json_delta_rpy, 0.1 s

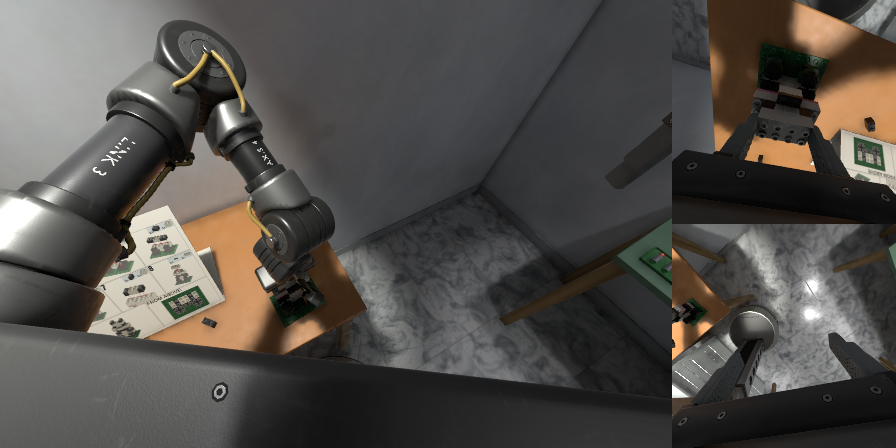R 369 -351 521, 0 0 -100, 18 -98 0, 110. L 348 145 147, 20 15 -97, -62 78 0, 62. Camera 118 6 738, 55 6 -83, 10 -99 0

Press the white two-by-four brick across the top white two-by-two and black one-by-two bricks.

{"left": {"position": {"x": -0.2, "y": -0.1, "z": 5.0}, "grip": 0.48}}
